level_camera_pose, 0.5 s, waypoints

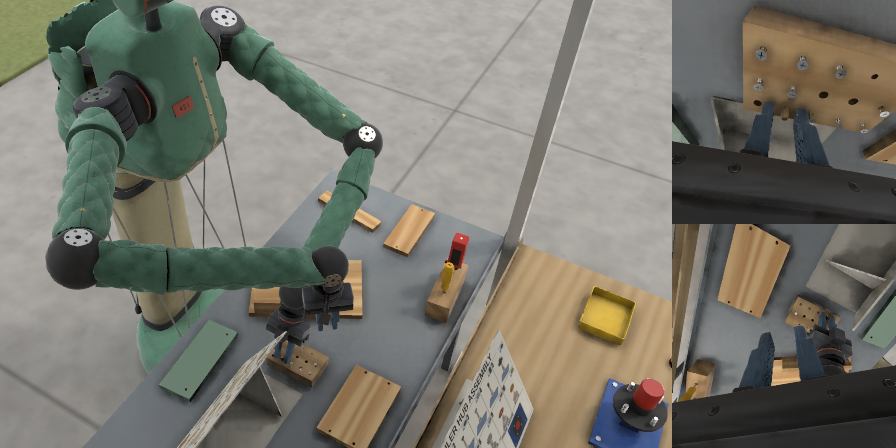R 2 1277 936, 0 100 0, -99 0 -16, 23. L -121 1559 1033, -19 93 -33, 87 0 -50, 23. Base. Camera 1612, 1 71 71, 100 -2 0
R500819484500600500401500484023 L470890508481593467587500450023 B500500500

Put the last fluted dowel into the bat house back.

R500819484500600500401500485023 L470889508482593468587500450000
